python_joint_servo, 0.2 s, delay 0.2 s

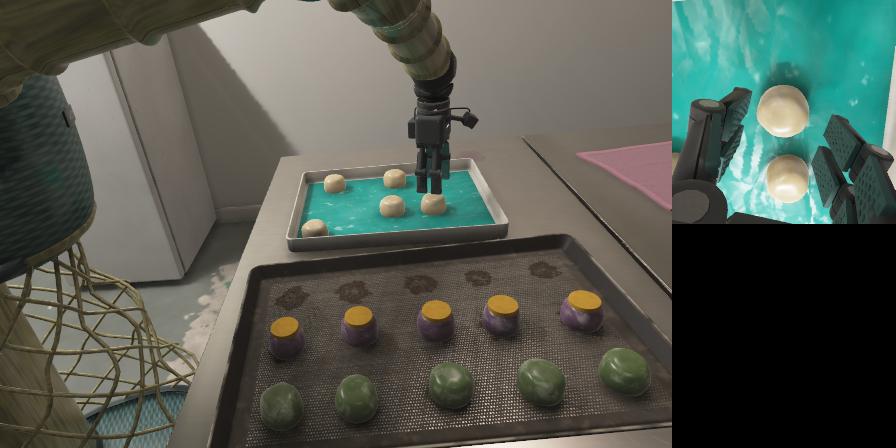R joints 103 24 53 82 108 62 -88, 851 -109 80, 0 0 -100, -68 -73 0, 65. Torso joints 690. Base. Camera 407 -894 496, 23 84 -49, 94 -32 -11
arm.servo_j([1.801, 0.425, 0.930, 1.436, 1.887, 1.082, -1.528])
arm.gripper.move(0.065)
torso.move(0.690)
base.move(0.000, 0.000, 0.000)

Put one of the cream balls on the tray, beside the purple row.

arm.servo_j([1.749, 0.410, 0.918, 1.410, 1.861, 1.040, -1.525])
